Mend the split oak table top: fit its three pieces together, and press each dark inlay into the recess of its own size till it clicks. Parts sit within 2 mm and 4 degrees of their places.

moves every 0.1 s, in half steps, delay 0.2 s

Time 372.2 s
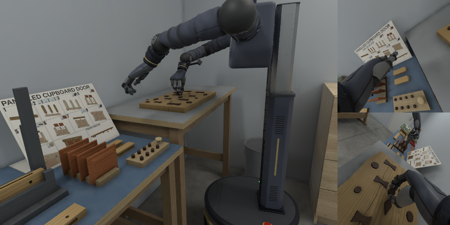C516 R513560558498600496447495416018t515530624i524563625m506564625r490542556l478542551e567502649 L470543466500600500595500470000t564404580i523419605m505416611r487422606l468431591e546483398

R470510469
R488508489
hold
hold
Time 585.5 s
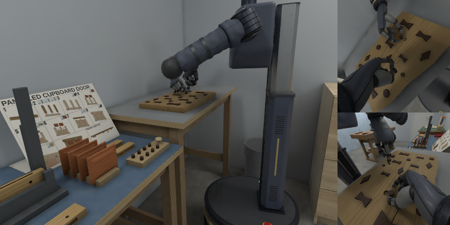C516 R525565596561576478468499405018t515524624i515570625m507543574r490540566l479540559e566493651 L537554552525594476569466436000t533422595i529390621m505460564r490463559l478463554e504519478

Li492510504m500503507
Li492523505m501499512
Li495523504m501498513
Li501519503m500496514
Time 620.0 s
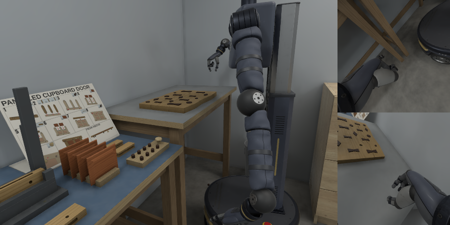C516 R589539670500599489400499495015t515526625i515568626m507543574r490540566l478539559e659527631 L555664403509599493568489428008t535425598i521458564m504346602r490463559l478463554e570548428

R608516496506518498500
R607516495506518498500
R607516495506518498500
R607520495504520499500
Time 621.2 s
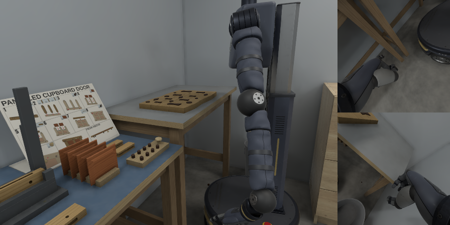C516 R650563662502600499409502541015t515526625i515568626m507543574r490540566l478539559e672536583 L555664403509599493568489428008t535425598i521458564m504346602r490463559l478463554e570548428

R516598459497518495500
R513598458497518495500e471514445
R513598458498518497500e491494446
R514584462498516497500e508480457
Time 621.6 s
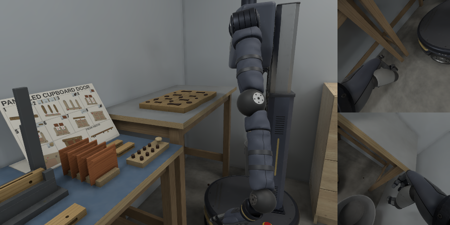C516 R653585653505600497415506553015t515526625i515568626m507543574r490540566l478539559e665542569 L555664403509599493568489428008t535425598i521458564m504346602r490463559l478463554e570548428

R513562472499510498500e512480471
R506538484499506498500e509488485
Re504494492
R499502498
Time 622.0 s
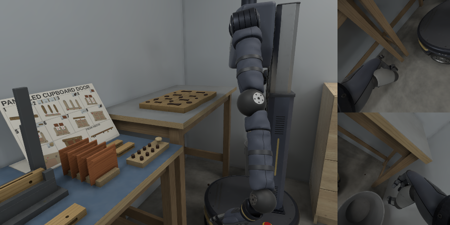C516 R656602646506600495421508561015t515526625i515568626m507543574r490540566l478539559e664539560 L555664403509599493568489428008t535425598i521458564m504346602r490463559l478463554e570548428

hold
hold
L501498494
L504486473499498498500
L509466434495494496500
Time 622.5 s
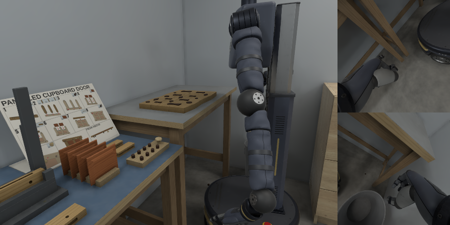C516 R656603645507600494422509562015t515526625i515568626m507543574r490540566l478539559e665539559 L555664403509599493568489428008t535425598i521458564m504346602r490463559l478463554e570548428

L516440389491490494500e524468456
L518412352487488492500
L515378325482488490500e527436432
L503346314478486488500
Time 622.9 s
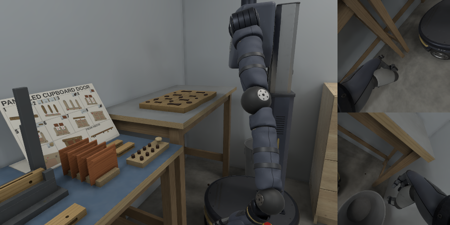C516 R656603645507600494422509562015t515526625i515568626m507543574r490540566l478539559e665539559 L558656389512599490571484431008t535425598i521458564m504346602r490463559l478463554e573545423

L486320315476488485500
L465300329474492486500
L441292355473494484500
L422296388473496484500
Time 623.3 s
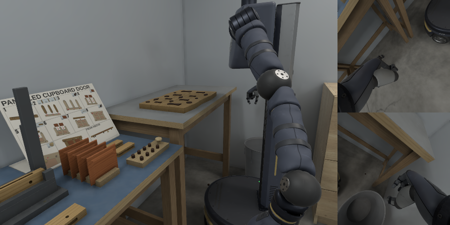C516 R656603645507600494422509562015t515526625i515568626m507543574r490540566l478539559e665539559 L559624349522595476575468442008t535425598i521458564m504346602r490463559l478463554e578528407

L406310423474498486500
L402336457477500487500
L406368480482502488500
L420402495486502490500
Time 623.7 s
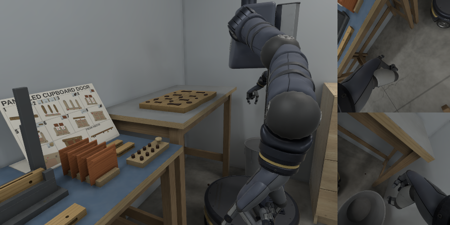C516 R656603645507600494422509562015t515526625i515568626m507543574r490540566l478539559e665539559 L543579323533585460572450452008t535425598i521458564m504346602r490463559l478463554e574505396

L439434502488502493500
L464464504492502496500
L487486502
hold
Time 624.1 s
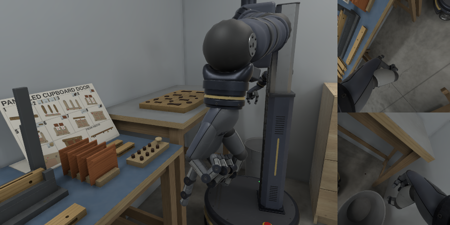C516 R656603645507600494422509562015t515526625i515568626m507543574r490540566l478539559e665539559 L525555320538578450567440457008t535425598i521458564m504346602r490463559l478463554e566493394

L500500500
hold
hold
B492500500
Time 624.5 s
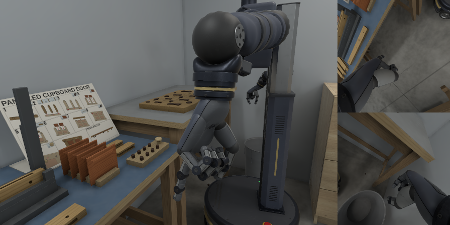C516 R656603645507600494422509562015t515526625i515568626m507543574r490540566l478539559e665539559 L523553320538577449567439458008t535425598i521458564m504346602r490463559l478463554e565492394

B478500500
B466500500
B465500499
B474500499
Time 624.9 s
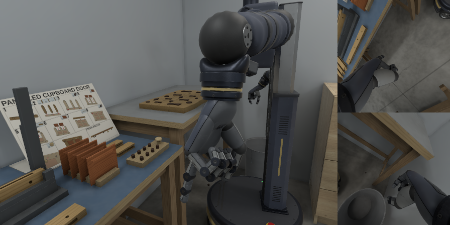C516 R661603644507600494422509561015t515526625i515568626m507543574r490540566l478539559e669539558 L528553319539576449566438458008t535425598i521458564m504346602r490463559l478463554e569492393

hold
hold
hold
hold
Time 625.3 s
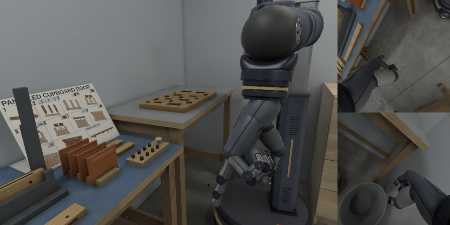C516 R672603640506600495422508562015t515526625i515568626m507543574r490540566l478539559e680539554 L538553316538577449567439458008t535425598i521458564m504346602r490463559l478463554e580492389

hold
hold
hold
hold
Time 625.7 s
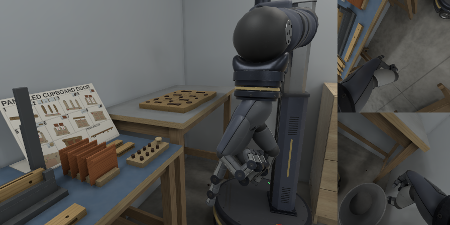C516 R671603641507600494422509562015t515526625i515568626m507543574r490540566l478539559e679539555 L537553316538577449567439458008t535425598i521458564m504346602r490463559l478463554e579492390

hold
hold
hold
R500508500e500508500 L500506500e500508500
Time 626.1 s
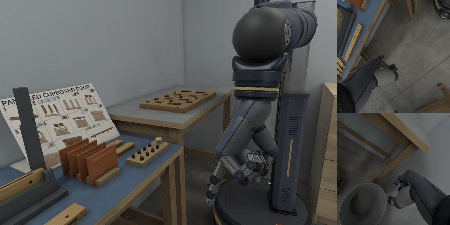C516 R670603641507600494422509562015t515526625i515568626m507543574r490540566l478539559e679539555 L537553316538577449567439458008t535425598i521458564m504346602r490463559l478463554e579492390

R498518501e500518500 L498518501e500518500
R500528500e500530500 L500530500e500528500
R500536500e500538500 L500538500e500538500
R500546500e498542501 L500546500e498544501
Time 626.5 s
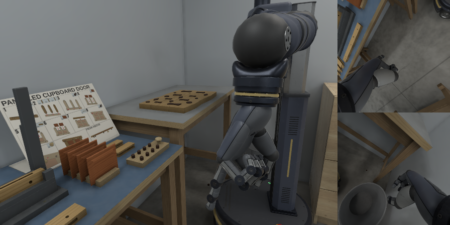C516 R670605641507600494422509562015t515526625i515568626m507543574r490540566l478539559e679541555 L537556316538577449567439458008t535425598i521458564m504346602r490463559l478463554e579494390

R500552500e497542502 L500550500e498542501
R500546500e498540501 L500544500e498540501
R500540500e500540500 L500538500e500538500
R500540500e500540500 L500540500e500540500
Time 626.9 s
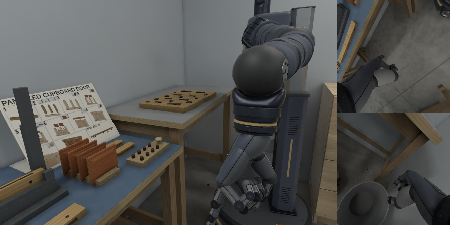C516 R670616641507600494422509562015t515526625i515568626m507543574r490540566l478539559e679549555 L537567316539577449567438458008t535425598i521458564m504346602r490463559l478463554e579503390

R500538500e502540499 L500538500e500540500
R500538500e502540499 L500538500e500540500
R500540500e500542500 L498540501e500542500
R500542500e500542500 L498542501e500542500
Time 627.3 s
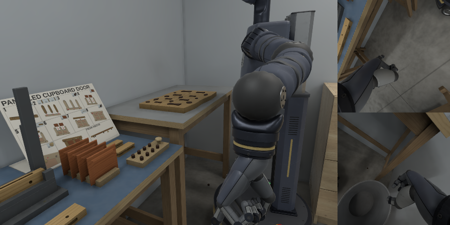C516 R670625641507600494422509562015t515526625i515568626m507543574r490540566l478539559e679558555 L537575316539577449567438458008t535425598i521458564m504346602r490463559l478463554e579512390

R500542500e500542500 L500542500e500542500
R501542502e500542500 L500540500e500542500
R501540502e500542500 L500540500e500542500
R500542500e500542500 L500542500e500542500
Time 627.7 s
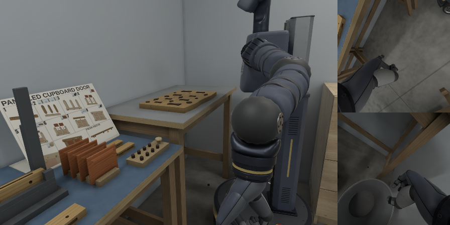C516 R670634641507600494422509562015t515526625i515568626m507543574r490540566l478539559e679568555 L537585316538577449567439458008t535425598i521458564m504346602r490463559l478463554e579521390

R500542500e500542500 L500542500e500542500
R500542500e500542500 L500542500e500542500
R500540500e500540500 L500540500e500542500
R500540500e500540500 L500538500e500540500
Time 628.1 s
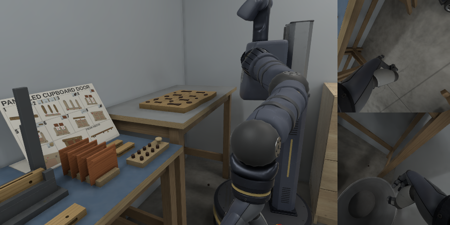C516 R670643641507600494422509562015t515526625i515568626m507543574r490540566l478539559e679577555 L537594316538577449567439458008t535425598i521458564m504346602r490463559l478463554e579531390

R500536500e502538499 L500534500e502538499
R500526500e503536498 L500526500e504536499
R500514500e502522499 L500514500e504522499
hold
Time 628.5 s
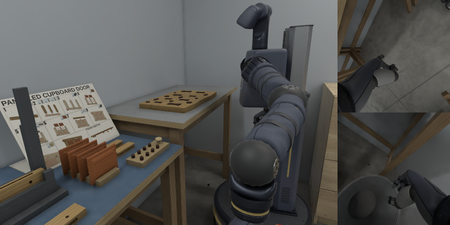C516 R670651641507600494422509562015t515526625i515568626m507543574r490540566l478539559e679586555 L537602316538577449567439458008t535425598i521458564m504346602r490463559l478463554e579540390

hold
hold
hold
R479506497498504504500t500499500i499502500e503496498
R455512494494508506500t500498500e508490495
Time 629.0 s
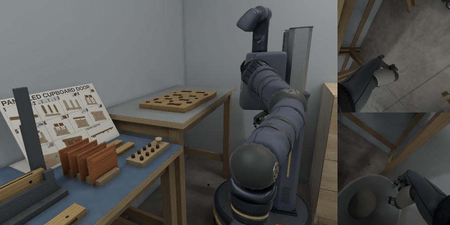C516 R670652641507600494422509562015t515526625i515568626m507543574r490540566l478539559e679589554 L537603316538577449567439458008t535425598i521458564m504346602r490463559l478463554e579542390

R436516490493512507500e513484494
R424520486492516510500e519480497
R418522484492518513500e521480503
R416522485492516513500e521482510
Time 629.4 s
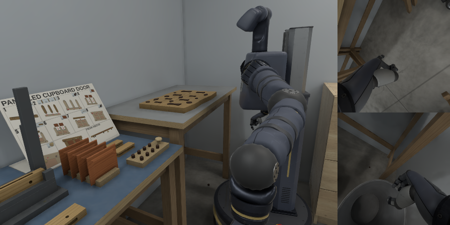C516 R662655639503600491425508566017t515524625i515570626m507543574r490540566l478539559e681587554 L537603316538577449567439458008t535425598i521458564m504346602r490463559l478463554e579542390

R417522490493516514500e518488520
R419526493493518514500e514494525
R418528496493518514500e505504530
R418530499493518514500e495516529
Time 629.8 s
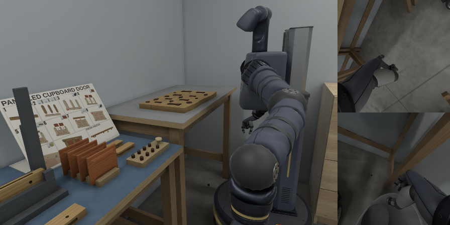C516 R643659636492598485433506574018t515524625i515570626m507543574r490540566l478539559e685583556 L537603316538577449567439458008t535425598i521458564m504346602r490463559l478463554e579542390

R420532505493518514500e479530523
R423534510494518513500
R423536514495518515500e458546516
R424538516494518516500e471534536
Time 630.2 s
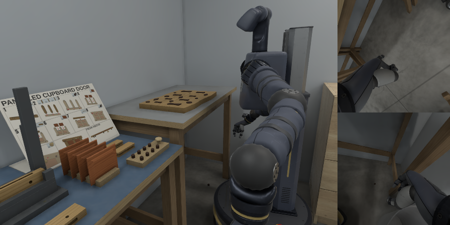C516 R624666636479596481444504583018t515524625i515570626m507543574r490540566l478539559e684587562 L537603316538577449567439458008t535425598i521458564m504346602r490463559l478463554e579542390

R426540522494516516500e479526552 L501500502
R428542526495516515500e478524558
R430542529495518515500e473524558
R433542529497518517500e462528551
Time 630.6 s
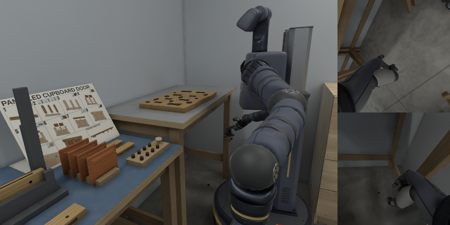C516 R607674639465592480455502589018t515524625i515570626m507543574r490540566l478539559e677595570 L537603316538577449567439458008t535425598i521458564m504346602r490463559l478463554e579542390

R434544531498518516500e447534540
R433544532497518514500e439536535
R433544532498518516500e439530542
R435542528498516516500e445520555
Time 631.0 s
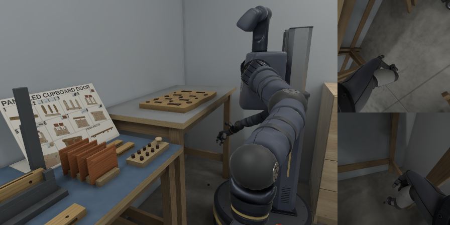C516 R591684646452586483467500594018t515524625i515570626m507543574r490540566l478539559e668601581 L537603316538577449567439458008t535425598i521458564m504346602r490463559l478463554e579542390

R449534524498512511500e459510558
R466524517498510508500e472502549
R484512508e487500528
hold
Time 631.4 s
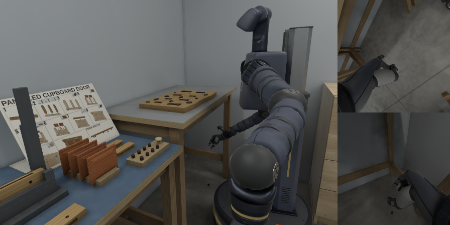C516 R577692652441580488478499598018t515524625i515570626m507543574r490540566l478539559e657605593 L537603316538577449567439458008t535425598i521458564m504346602r490463559l478463554e579542390

hold
hold
R501502502
R503504505501500497500
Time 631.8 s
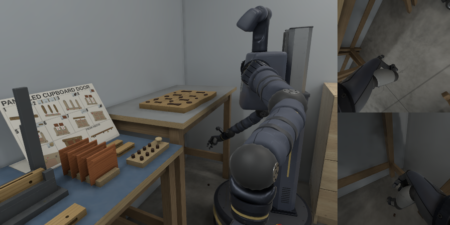C516 R575694654439579489481499598018t515524625i515570626m507543574r490540566l478539559e655605597 L537603316538577449567439458008t535425598i521458564m504346602r490463559l478463554e579542390

R507506514501502494500
R510512522501502494500
R512518526502502492500
R516522528501504490500e465516483
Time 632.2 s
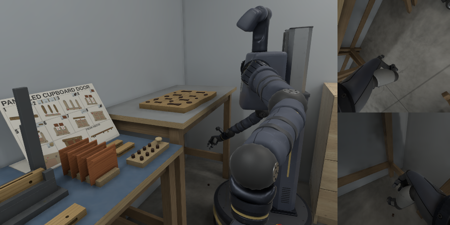C516 R576694655441580490481499598018t515524625i515570626m507543574r490540566l478539559e654606595 L537603316538577449567439458008t535425598i521458564m504346602r490463559l478463554e579542390

R516526521499502491500e457520475
R514526515498500494500e457516482
R511528505497500495500e454514485
R505530497497498499500e452512486
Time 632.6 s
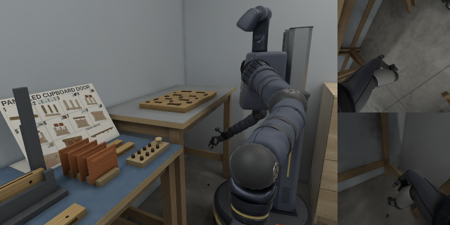C516 R579699661446583491483500599018t515524625i515570626m507543574r490540566l478539559e648608594 L537603316538577449567439458008t535425598i521458564m504346602r490463559l478463554e579542390

R498528487498498504500e455512486
R492522481499498506500e457510485
R486518478502496506500e460508486
R483516478503498508500
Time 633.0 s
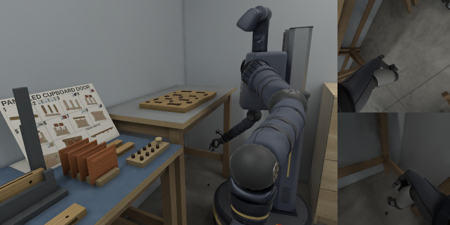C516 R580705660445583488482502598018t515524625i515570626m507543574r490540566l478539559e638611591 L537603316538577449567439458008t535425598i521458564m504346602r490463559l478463554e579542390

R486512478503500508500
R488508482503500505500
R491506489502500503500
R495502496
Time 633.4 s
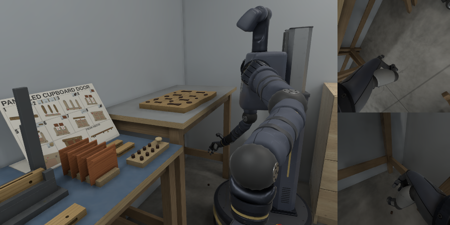C516 R576708655441580489481500598018t515524625i515570626m507543574r490540566l478539559e630613588 L537603316538577449567439458008t535425598i521458564m504346602r490463559l478463554e579542390

hold
hold
hold
hold
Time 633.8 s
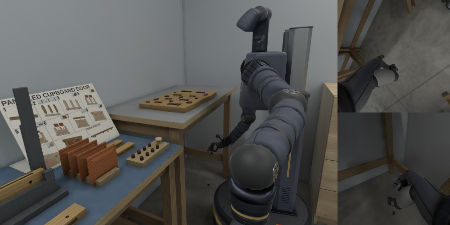C516 R575709654439579489481499598018t515524625i515570626m507543574r490540566l478539559e628613587 L537603316538577449567439458008t535425598i521458564m504346602r490463559l478463554e579542390

R500504500e501504502 L500504500
R500512500e501512502 L500512500e500512500
R500522500e501522502 L500520500e500522500
R500530500e500532500 L500528500e500532500
R500538500e498538501 L500538500e500538500
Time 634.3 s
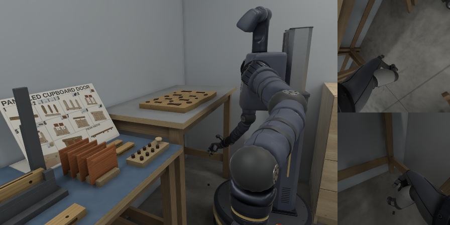C516 R575710653440579489481499598018t515524625i515570626m507543574r490540566l478539559e628614588 L537605316538577449567439458008t535425598i521458564m504346602r490463559l478463554e579544390

R500546500e493540507 L500546500e498540501
R501550502e487538513 L500550500e497542499
R500548500e490538511 L498546501e498542501
R498542501e496540505 L498540501e500540500
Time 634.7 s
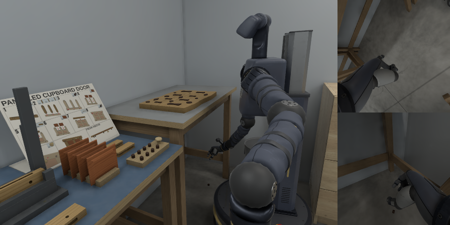C516 R575719653440579489481499598018t515524625i515570626m507543574r490540566l478539559e627621588 L537613316538577449567439458008t535425598i521458564m504346602r490463559l478463554e579551390

R500540500e500540500 L500538500e500540500
R500538500e502540496 L500536500e500538500
R502540499e501540497 L500538500e500540500
R502538499e503540498 L500538500e500540500
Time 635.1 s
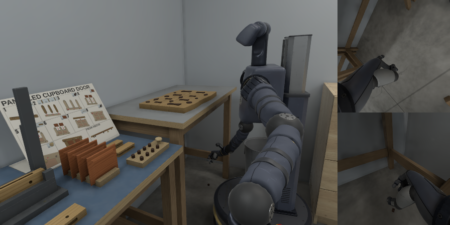C516 R575728654439579489481499598018t515524625i515570626m507543574r490540566l478539559e626630590 L537623316538577449567439458008t535425598i521458564m504346602r490463559l478463554e579561390

R500540500e498540501 L500540500e500538500
R500540500e500540500 L502540499e500538500
R498538501e503540498 L500538500e500540500
R500540500e502540499 L500538500e500540500
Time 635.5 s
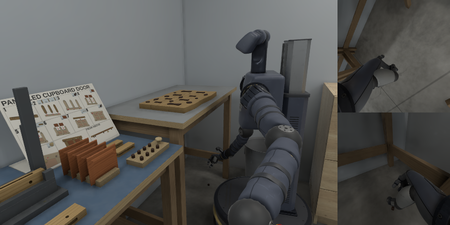C516 R575737653440579489481499598018t515524625i515570626m507543574r490540566l478539559e626639590 L537632316538577449567439458008t535425598i521458564m504346602r490463559l478463554e579569390

R500538500e501540497 L500538500e500540500
R500540500e498540501 L500540500e500540500
R500540500e500540500 L500538500e500540500
R498538501e500540500 L500538500e500540500
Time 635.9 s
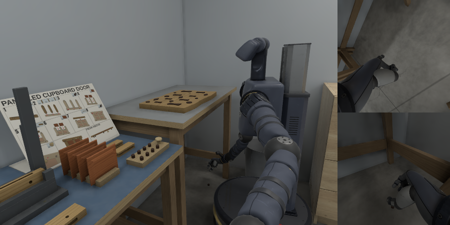C516 R575746654440579489481499598018t515524625i515570626m507543574r490540566l478539559e626648589 L537640316538577449567438458008t535425598i521458564m504346602r490463559l478463554e579578390

R502540499e500540500 L500540500e500540500
R502540499e500540500 L500540500e500540500
R500538500e502540499 L500538500e502538499
R500538500e502540499 L500538500e502538499
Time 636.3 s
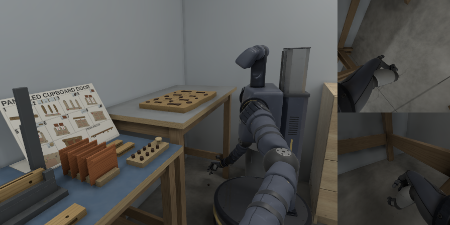C516 R575755653440579489481499598018t515524625i515570626m507543574r490540566l478539559e626657589 L537649316538577449567439458008t535425598i521458564m504346602r490463559l478463554e579587390

R500540500e498540501 L500540500e500540500
R500540500e498540501 L500538500e500540500
R498538501e502540499 L500536500e502538499
R500534500e506542494 L500534500e502538499
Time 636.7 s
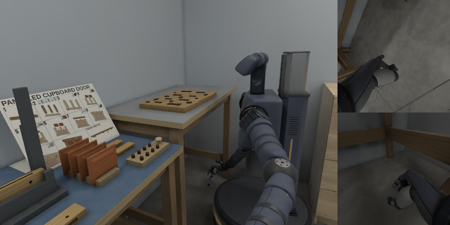C516 R575764653440579489481499598018t515524625i515570626m507543574r490540566l478539559e626665589 L537658316538577449567439458008t535425598i521458564m504346602r490463559l478463554e579596390

R500528500e513542487 L498528501e502538499
R500520500e512532490 L498520501e502528499
R500510500e505514497 L503510501e502514499
Re499502503
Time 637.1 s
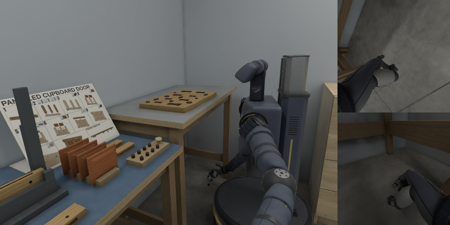C516 R575771654440579489481499598018t515524625i515570626m507543574r490540566l478539559e627674588 L537665316538577449567439458008t535425598i521458564m504346602r490463559l478463554e579604390

R500502500 L500502500
hold
hold
hold
